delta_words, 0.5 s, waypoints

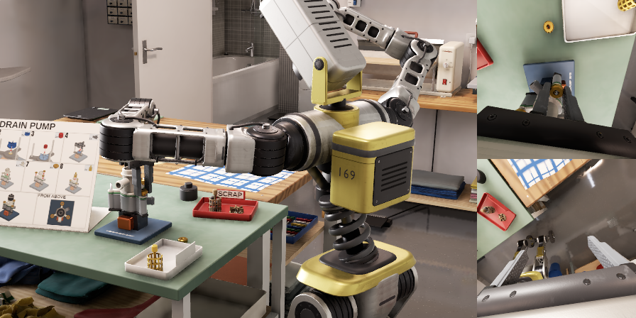R 257 345 2043, 0 100 0, 74 0 68, 110. L -243 571 1714, -2 100 3, -71 1 -70, 23. Base. Camera 704, 0 27 96, 100 0 0

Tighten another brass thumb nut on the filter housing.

R right 0 L left 1 up 1 away 1 tipnear 1 cw 30 tipleft 2 close 23 B500500500
